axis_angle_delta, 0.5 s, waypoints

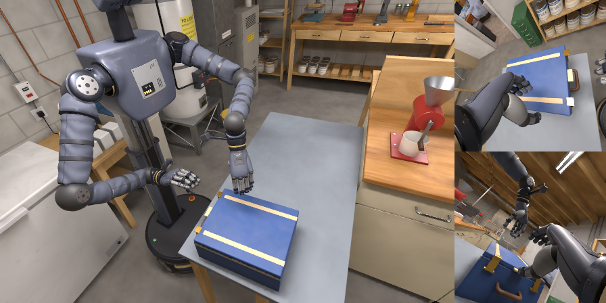R 376 -141 182, 90 9 -43, 43 5 90, 69, tips 15 5 124, 21 89 125, 4 89 126, -13 89 122, -27 90 109. L 529 -75 220, -11 14 -98, -61 77 18, 57, tips 15 -11 124, 21 -83 125, 4 -83 125, -13 -83 122, -28 -86 109. Base. Camera 856 -552 854, -46 62 -64, 84 53 -9

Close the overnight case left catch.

right position: -0.1 -2.4 2.1; rotation: -0.03 1.00 0.00 4.3; gripper: 8.4; thumb: 0.0 -0.9 0.0; index: 0.0 0.9 0.0; middle: 0.0 0.8 0.0; ring: 0.1 0.9 -0.1; little: -0.1 0.8 -0.3
left position: -1.5 3.5 2.6; rotation: -0.72 -0.67 0.21 5.0; gripper: 7.4; thumb: 0.1 1.1 0.0; index: 0.0 -1.1 0.0; middle: 0.0 -1.0 0.0; ring: 0.0 -1.1 0.0; little: 0.0 -0.9 -0.2
base: 0.0 0.0 0.0
